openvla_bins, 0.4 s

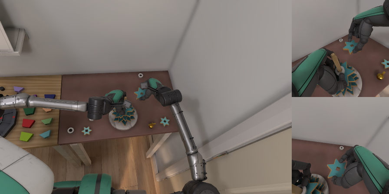R -15 -20 845, -54 36 76, 14 -85 51, 28, tips 16 16 124, 15 72 125, 6 45 64, -10 42 58, -21 41 53. L -92 43 813, 28 50 82, -5 86 -51, 10, tips 18 -28 107, 18 -63 108, 6 -45 63, -10 -43 56, -22 -42 51. Base. Camera 1667, 15 -49 -86

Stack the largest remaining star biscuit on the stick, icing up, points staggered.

128 128 128 128 128 128 32 129 129 128 128 127 128 128 128 127 128 128 128 127 128 127 127 130 131 128 128 128 0 128 128 128 128 128 128 128 128 128 128 128 128 128 128 128 128 128 128
